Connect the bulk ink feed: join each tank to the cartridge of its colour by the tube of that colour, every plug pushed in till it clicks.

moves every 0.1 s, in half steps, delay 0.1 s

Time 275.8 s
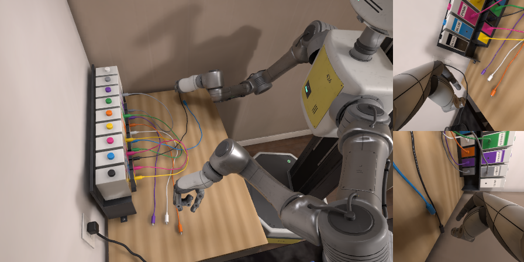C553 R489724493476569569406500467011t515532635i516570635m507547580r489544571e593723506 L500695326496588453600504498011t515469634i516430636m506453580r489457571e573613282

R486488540490506497500 L534486519526472500500e510486497
L537486522526470500500
R501496504 L528488516518480499500
L513494508508490499500
hold
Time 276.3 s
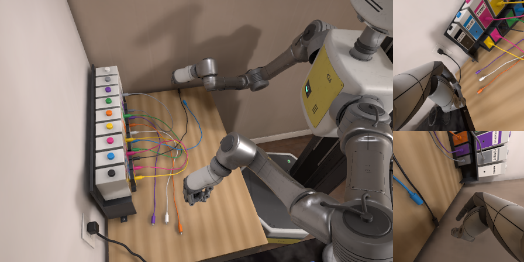C553 R486722502481574564404500471011t515532635i516570635m507547580r489544571e589721508 L508693331505596474598500522011t515469634i516430636m506453580r489457571e576610280

hold
R503528496514506504500
R505554491525510508500
R506572487533510509500e518516484
R504566488533510509500e512510488
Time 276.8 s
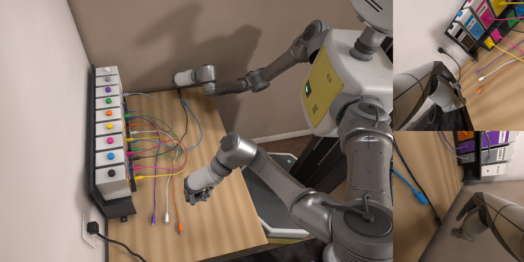C553 R486727501482568571403500475011t515532635i516570635m507547580r489544571e591722507 L508693332506597475597500523011t515469634i516430636m506453580r489457571e576610280

R503558494523508505500
R503544496
R504526501502500500500
hold
hold
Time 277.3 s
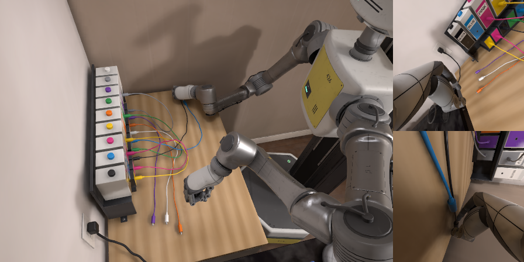C553 R487739500483555582402500480011t515532635i516570635m507547580r489544571e594724504 L508693331506597475597500523011t515469634i516430636m506453580r489457571e576610280

hold
R500502502t500503500i500498500
Rt501506500i501495500
R502504502t501507500
Rt502508499i501494500
R502504502t502509499i501493500
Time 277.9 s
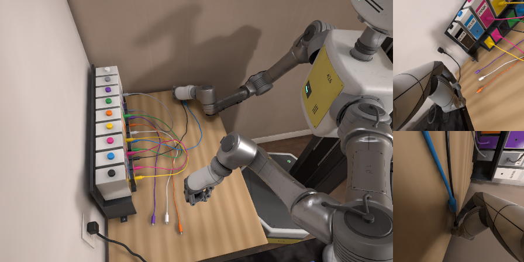C553 R487739500483554582402500480008t516533636i516568636m507547580r489544571e594724504 L508693331506597475597500523011t515469634i516430636m506453580r489457571e576610280

Ri501493500
Rt501508499i501491499
R502502502t501509499i501490499
R502490498t501510497i502489497
R501474494t503521492i504480492m500500497r500500497
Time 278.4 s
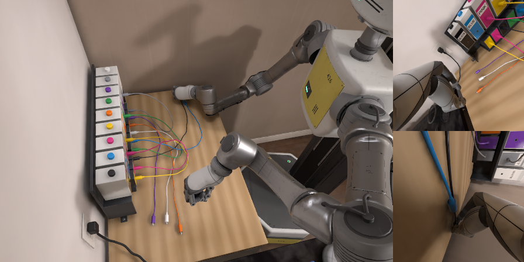C553 R487739500483554582402500480002t516537636i517564637m507547580r489544571e594724504 L508693331506597475597500523011t515469634i516430636m506453580r489457571e576610280

R498450488t503529488i505473487
R499432482500498502500t503522492i503482492m500500497r500500497 L504496501
R500416474500490502500t502516495i501485494m500500497r500500497
R499404464500482500500t502515495m500500497r500500497
R501404452500476500500t502515495m500500497r500500497e464484501
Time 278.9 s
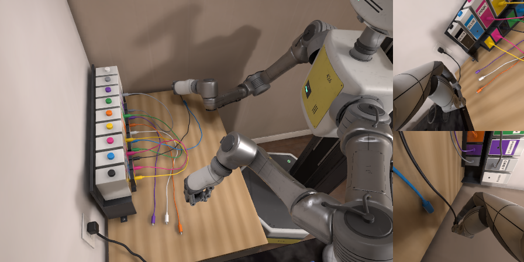C553 R486726495480555581403500477000t517539635i518563637m507547576r489544567e590723503 L508693331506597475597500523011t515469634i516430636m506453580r489457571e576610280

R501410436498474500500t502515495m500500497r500501497e462484495
R503426422498472502500t502519494i503481493m500500497r500501497
R505438408498470502500t502517495i503483494m500500497r500501497
R508454402500468500500t502519494i503481493m500500497
R507464396498466500500t502517494i503483494m500500497r500501498
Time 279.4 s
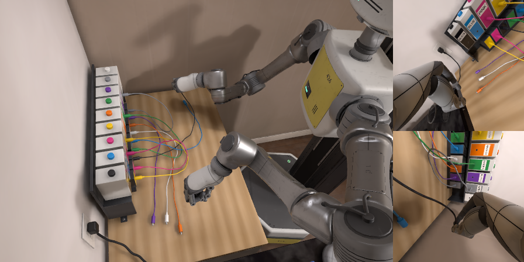C553 R485704475459555573412499452001t516538635i517563636m507548571r489545562e582720500 L508693331506597475597500523011t515469634i516430636m506453580r489457571e576610280

R507474396498464502500t502519493i503481493m500501498
R507478394498464502500t503521492i504478491r500501499
R509482396498464502500t503524491i505476490e479492479
R509484394498462502500t503527489i505473488e476486484
R507488394496462499500t504529488i506471487e463474503
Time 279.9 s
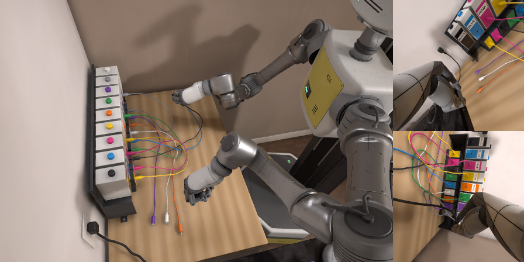C553 R486698447439555556431498427001t517539635i517562636m507549568r489546560e577718492 L508693331506597475597500523011t515469634i516430636m506453580r489457571e576610280

R507490394496462499500t504530487i506470486e461472503
R507494396498462500500t504530487
R507494394498460502500t504530487e472482484
R505492394496460501500t504530487e458466498
R505496394496462501500t504530487e454462497
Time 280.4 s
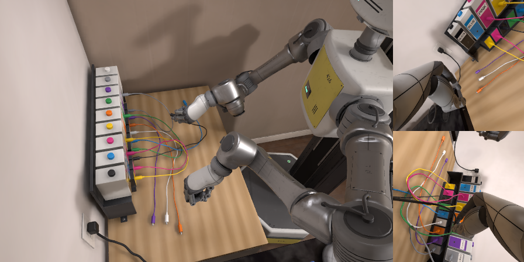C553 R487696418423555533459497409000t517539635i517562636m507549568r489546560e569713490 L508693331506597475597500523011t515469634i516430636m506453580r489457571e576610280

R503498397496464499500t504530487
R501496395496462499500t504530487e456462484
R499496393496462499500t504530487e447448486
R497498394498464502500t504530487e453450477
R493498394498466502500t504530487
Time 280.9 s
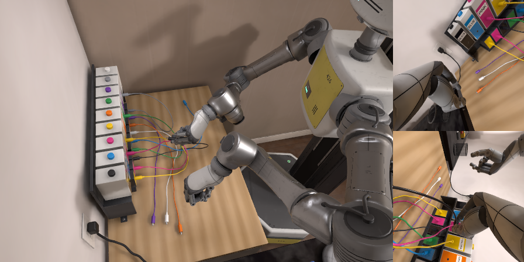C553 R487696389417555506489495401000t517539635i517562636m507549568r489546560e557703486 L508693331506597475597500523011t515469634i516430636m506453580r489457571e576610280

R491500396496468499500t504530487
R485502395496468499500t504530487
R474504399496470499500t504530487
R454512415498476502500t504530487
R435520434498480502500t504530487
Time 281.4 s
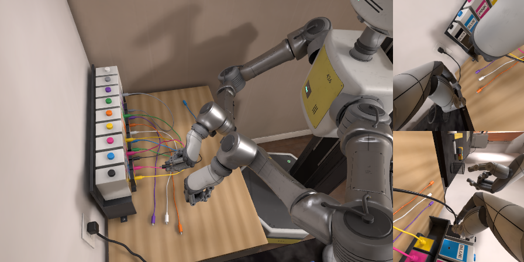C553 R482697361418555483516494401000t517539635i517562636m507549568r489546560e548692474 L508693331506597475597500523011t515469634i516430636m506453580r489457571e576610280

R419526456t504530487i506469485
R417524476t504530487
R425518485t504530487
R441508492498500500500t504530487
R466500497t504530487
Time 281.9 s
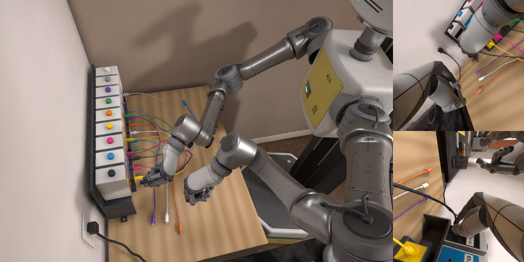C553 R463703351419554478523494403000t517539635i517562636m507549568r489546560e543681462 L508693331506597475597500523011t515469634i516430636m506453580r489457571e576610280

Rt504530487
Rt503527489i505473487m500500499
Rt502518493i503481492
Rt502515495i503484494
Rt502515495
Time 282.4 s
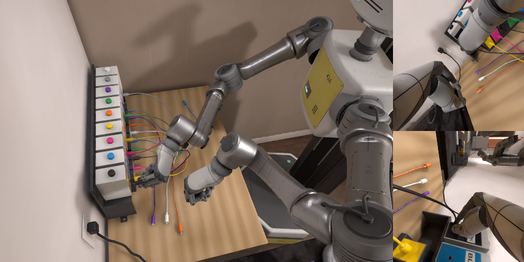C553 R461703350419554477523493403001t516538635i517562636m507549567r489546560e542678459 L508693331506597475597500523011t515469634i516430636m506453580r489457571e576610280

R500498500t502516495
R496496499t502516495
R494494499
R496494499
R496496499
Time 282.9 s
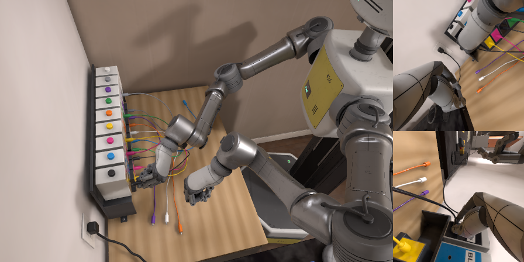C553 R459703350419554477522493403001t516538635i518562636m507549567r489546560e541677458 L508693331506597475597500523011t515469634i516430636m506453580r489457571e576610280

R494498499
R490498501
R490500501t503518494
R490500503t503520493i502480492
Rt504523492i503478491
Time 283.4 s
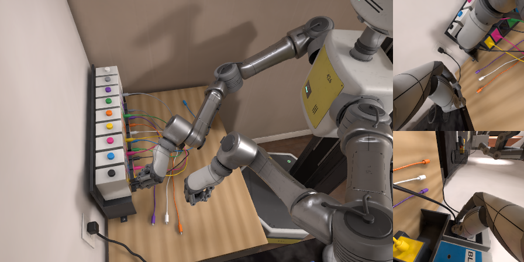C553 R457703350419554477523493403001t516538635i518562636m507549567r489546560e541675457 L509693331506597475597500523011t515469634i516430636m506453580r489457571e576610280

Rt504526490i504475489
Rt505528488i502472487
Rt505530487i500470485
R500496502500500500500t506536483i506465482
Rt506538482i507464481
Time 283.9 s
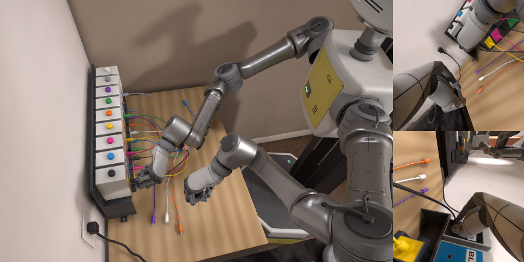C553 R457703349419554477523493403000t517539635i517562636m507549567r489546560e541675457 L509693331506597475597500523011t515469634i516430636m506453580r489457571e576610280

Rt506538481
Rt507538481
Rt507538481i507464480
R498498502t506537482i507463480
R496498501
